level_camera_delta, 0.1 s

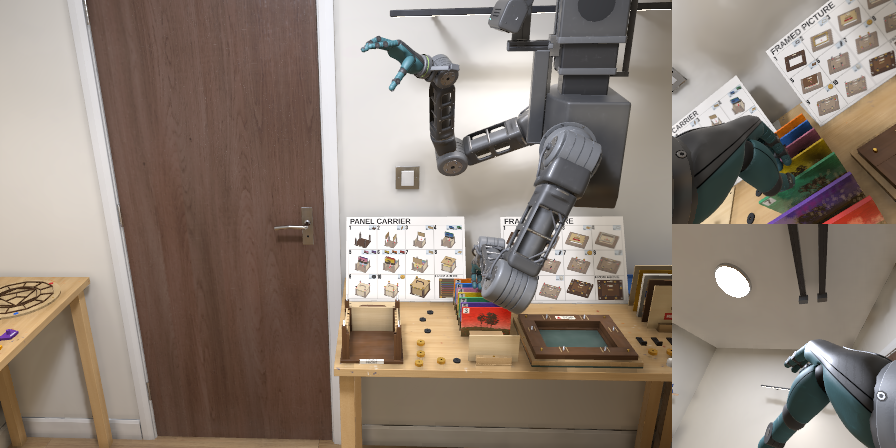R 113 158 1579, -70 34 -63, -48 -88 5, 96, tips 15 -12 123, 21 106 124, 4 106 125, -13 107 122. L 442 853 1680, 0 100 9, -7 9 -99, 12, tips 15 -34 124, 21 -60 125, 4 -61 125, -13 -61 121. Base. Camera 992, -1 35 94, 100 3 0

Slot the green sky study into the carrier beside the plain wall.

R500500500t500500500 L500511500493499500501t500501501i500500500m500501500r500500500 B500500500
